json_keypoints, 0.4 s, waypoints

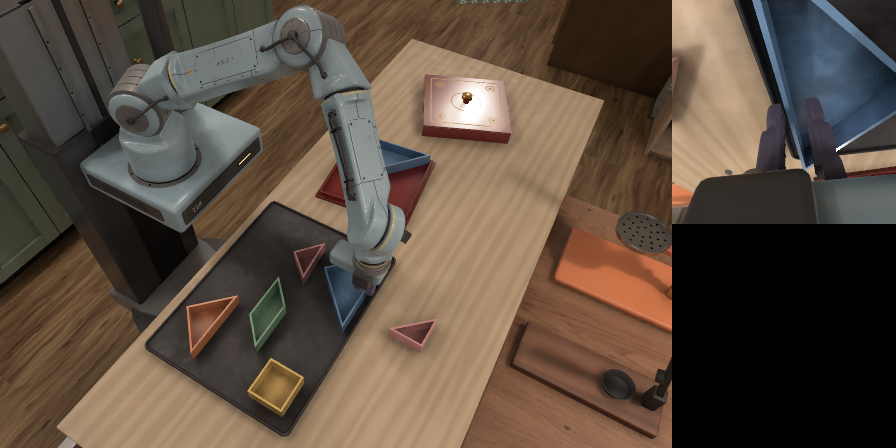R 626 -58 39, 1 0 -100, -100 2 -1, 17. Base. Camera 818 -542 881, -30 55 -78, 87 50 1
{"arm": {"points": [625.1, -57.7, 159.1, 644.2, -58.3, 39.2, 607.2, -57.6, 39.0]}, "base": [0.0, 0.0, 0.000]}

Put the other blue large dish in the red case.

{"arm": {"points": [623.1, -57.6, 152.4, 633.9, -58.3, 32.4, 613.0, -58.0, 32.3]}}
